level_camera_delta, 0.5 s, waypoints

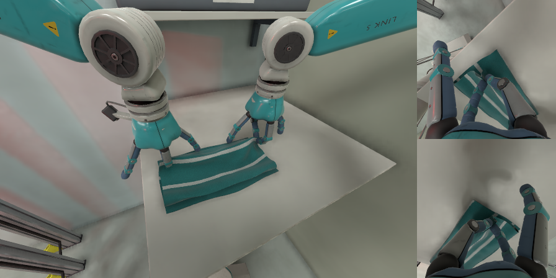R 131 251 293, 1 100 5, 22 4 -97, 0, tips 0 5 119, 75 0 121, 0 18 119, -76 0 121. L -94 243 199, -2 100 5, -48 -5 88, 0, tips 0 6 125, 83 0 119, 0 -7 125, -75 0 122. Base. Head -6 42. Camera 297, 0 67 74, 100 0 0

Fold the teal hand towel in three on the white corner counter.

R500503502500500500500t500519483i500500501m500473482r500500501 L500503502500500500501t500469475i501500500m500539462r500500500 B500500500
